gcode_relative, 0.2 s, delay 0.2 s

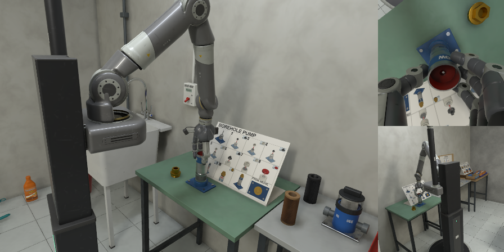R 499 41 156, 3 7 -100, 39 92 8, 50, tips 0 -34 175, 30 25 176, 0 39 179, -30 25 177. Base. Camera -174 -838 659, 53 79 -30, 84 -55 4

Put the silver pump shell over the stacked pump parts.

G91 G1 X-0.5 Y1.6 Z-0.1 A0.1 B0.0 C-24.6 S35.4
